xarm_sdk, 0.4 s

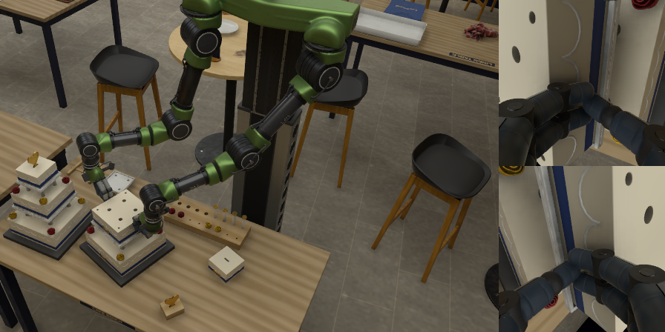R 468 -417 928, 25 61 -75, 24 71 66, 0, tips 0 -10 144, 12 -2 143, -12 -1 144. L 524 -235 931, -20 -62 -76, 27 71 -65, 0, tips 0 10 144, 12 1 143, -12 2 143. Base. Camera 1471 528 2293, -70 -26 -66, -41 91 7
right.set_servo_cartesian([467.6, -417.3, 928.0, 138.7, 1.6, 159.7])
right.set_gripper_position(0)
right.move_thumb(0.0, -9.9, 144.2)
right.move_index(11.5, -2.2, 142.8)
right.move_middle(-11.5, -0.9, 143.6)
left.set_servo_cartesian([524.4, -235.0, 930.6, -139.1, 1.5, 160.4])
left.set_gripper_position(0)
left.move_thumb(0.0, 9.5, 144.1)
left.move_index(11.5, 0.8, 143.3)
left.move_middle(-11.5, 1.7, 143.1)
base.move(0.0, 0.0, 0.0)

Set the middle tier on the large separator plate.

right.set_servo_cartesian([465.3, -419.4, 926.9, 138.9, 1.5, 159.8])
right.move_thumb(0.0, -8.1, 143.4)
right.move_index(11.5, 6.2, 145.7)
right.move_middle(-11.5, 3.8, 145.8)
left.set_servo_cartesian([525.5, -234.1, 931.3, -139.2, 1.7, 160.2])
left.move_thumb(0.0, 7.8, 144.3)
left.move_index(11.5, -4.2, 146.3)
left.move_middle(-11.5, -7.2, 146.1)
